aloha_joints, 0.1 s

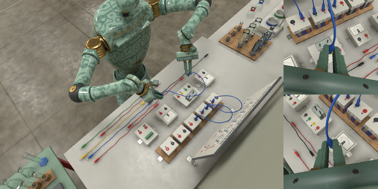R joints 103 57 -75 107 -102 77 -31, 572 -182 998, 33 54 -77, 85 -52 1, 10. L joints 117 35 -93 112 -127 69 26, 579 38 991, 52 -40 -75, -64 -77 -3, 10. Torso joints 207. Base. Camera 935 -526 1854, -44 28 -85, 68 73 -11
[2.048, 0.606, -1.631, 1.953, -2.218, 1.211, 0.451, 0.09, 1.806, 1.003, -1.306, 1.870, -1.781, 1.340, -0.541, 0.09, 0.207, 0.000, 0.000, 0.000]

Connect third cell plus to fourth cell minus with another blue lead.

[1.989, 0.458, -1.626, 1.804, -2.357, 1.164, 0.568, 0.00, 1.731, 0.981, -1.268, 1.755, -1.743, 1.217, -0.594, 0.00, 0.207, 0.000, 0.000, 0.000]
